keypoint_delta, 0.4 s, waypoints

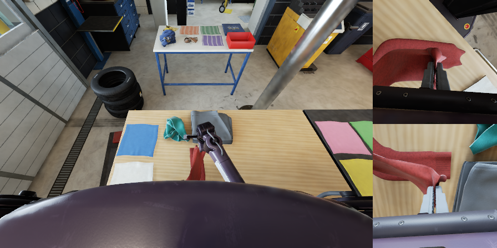R 88 713 280, 1 100 -1, -13 1 99, 3. L -12 712 27, 0 100 -1, -78 -1 -62, 4. Base. Head 0 58. Camera 1639, 0 85 53, 100 0 0

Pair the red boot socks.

R526518490497500506498499497 L523518490504500504497500498 B500500500
